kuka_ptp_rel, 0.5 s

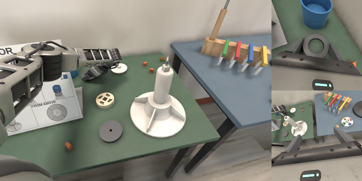R joints 49 62 2 116 -85 96 2, 420 -291 368, 59 49 -65, 64 -77 0, 110. L joints 74 34 -101 48 -134 89 120, 541 489 16, -7 77 -63, 100 9 0, 85. Torso joints 285. Base. Head 23 45. Camera 115 32 460, 65 28 -71, 40 -92 0

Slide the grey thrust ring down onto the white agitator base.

R: PTP_REL {A1 -0.06, A2 0.01, A3 0.06, A4 0.01, A5 0.02, A6 -0.01, A7 -0.02}
L: PTP_REL {A1 7.40, A2 7.66, A3 -0.19, A4 18.42, A5 -1.91, A6 5.28, A7 -2.76}
L: GRIP(80.0)
